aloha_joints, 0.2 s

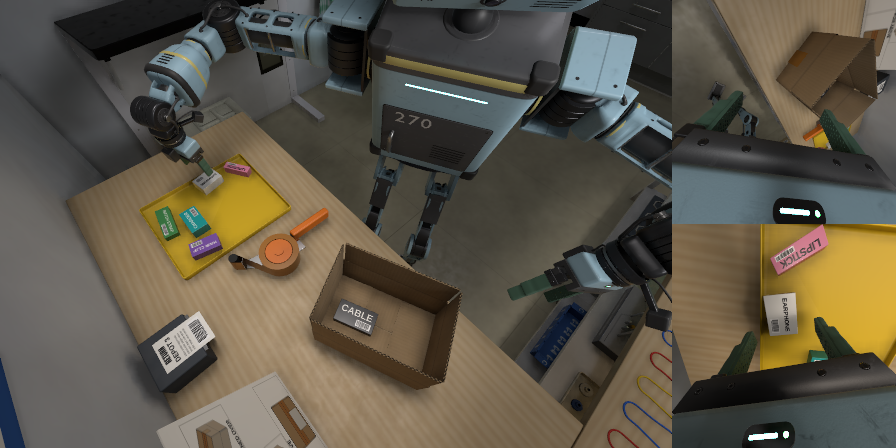R joints 107 94 -100 92 -89 86 7, 322 -620 104, -14 3 -99, 16 99 1, 81. L joints 87 69 -55 119 -84 79 76, 448 269 244, 22 -41 -88, 42 -78 47, 108. Torso joints 463. Base. Camera 746 -13 782, -49 -18 -85, -36 93 0
[1.511, 1.204, -0.956, 2.082, -1.459, 1.373, 1.334, 0.98, 1.860, 1.632, -1.742, 1.599, -1.548, 1.493, 0.126, 0.74, 0.463, 0.000, 0.000, 0.000]

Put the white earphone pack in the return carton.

[1.513, 1.204, -0.955, 2.082, -1.458, 1.375, 1.334, 0.98, 1.851, 1.628, -1.756, 1.564, -1.533, 1.474, 0.206, 0.74, 0.463, 0.000, 0.000, 0.000]
